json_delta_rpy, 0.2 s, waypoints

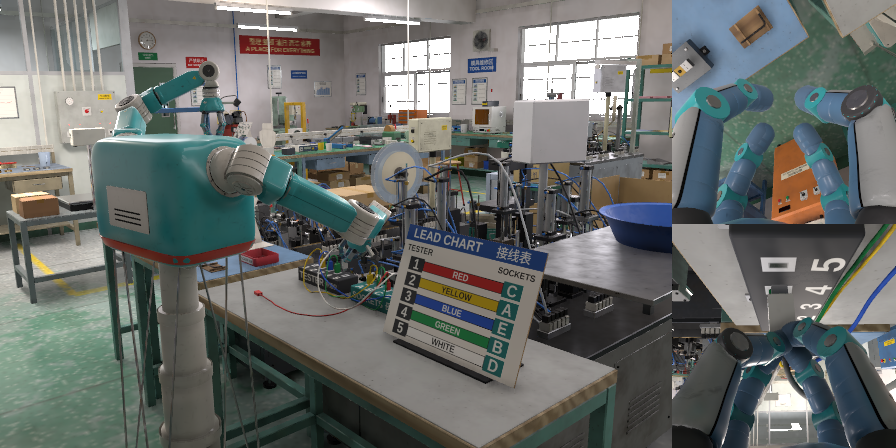R 561 -112 114, 8 65 -75, -61 63 48, 0, tips 0 -1 120, 6 0 123, 0 8 122, -9 0 122. L 420 370 511, 0 -1 -100, 2 -100 1, 24, tips 0 19 123, 19 0 123, 0 -19 123, -19 0 123. Base. Camera -846 -1354 628, 72 66 -21, 67 -74 -2

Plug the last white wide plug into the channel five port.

{"right": {"position": {"x": -0.9, "y": -4.0, "z": 0.2}, "rotation": {"roll": 0.0, "pitch": 0.0, "yaw": -0.4}, "thumb": {"thumb_x": 0.0, "thumb_y": 20.1, "thumb_z": -17.2}, "index": {"index_x": -36.0, "index_y": 0.0, "index_z": -35.0}, "middle": {"middle_x": 0.0, "middle_y": -33.0, "middle_z": -30.5}, "ring": {"ring_x": 32.4, "ring_y": 0.0, "ring_z": -28.4}}, "left": {"position": {"x": 4.2, "y": -3.4, "z": -0.5}, "rotation": {"roll": 0.0, "pitch": 0.2, "yaw": -0.5}, "thumb": {"thumb_x": 0.0, "thumb_y": -0.3, "thumb_z": 0.3}, "index": {"index_x": 0.3, "index_y": 0.0, "index_z": 0.1}, "middle": {"middle_x": 0.0, "middle_y": -0.3, "middle_z": 0.1}, "ring": {"ring_x": -0.3, "ring_y": 0.0, "ring_z": 0.1}}}
